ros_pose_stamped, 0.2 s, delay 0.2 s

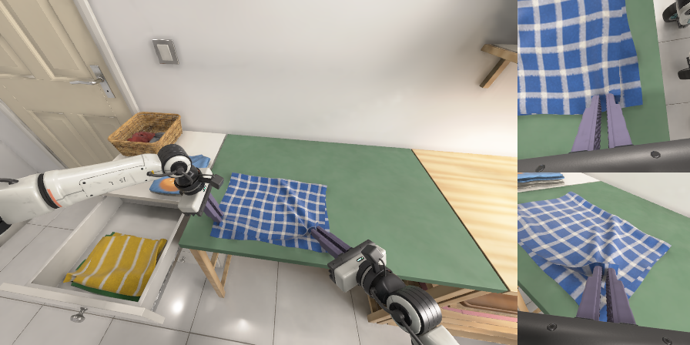R 424 -177 812, 80 37 -47, 44 -90 5, 9. L 484 134 806, 6 -22 -97, -99 13 -9, 10. Base. Head 0 45. Camera 151 0 1341, 71 0 -71, 0 -100 0
right_pose: {position: {x: 0.4238, y: -0.1770, z: 0.8116}, orientation: {x: -0.833, y: -0.206, z: -0.504, w: 0.095}}
right_gripper: {position: 0.0087}
left_pose: {position: {x: 0.4843, y: 0.1337, z: 0.8062}, orientation: {x: 0.650, y: -0.751, z: 0.101, w: 0.051}}
left_gripper: {position: 0.0096}
base: {forward: 0.0000, left: 0.0000, turn_left: 0.000}
head: {pan: 0.001, tilt: 0.787}

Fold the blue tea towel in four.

right_pose: {position: {x: 0.4064, y: -0.1875, z: 0.8189}, orientation: {x: -0.834, y: -0.206, z: -0.503, w: 0.095}}
right_gripper: {position: 0.0290}
left_pose: {position: {x: 0.4764, y: 0.1348, z: 0.8179}, orientation: {x: 0.650, y: -0.751, z: 0.101, w: 0.051}}
left_gripper: {position: 0.0296}
base: {forward: -0.0003, left: 0.0000, turn_left: 0.000}
head: {pan: 0.001, tilt: 0.786}
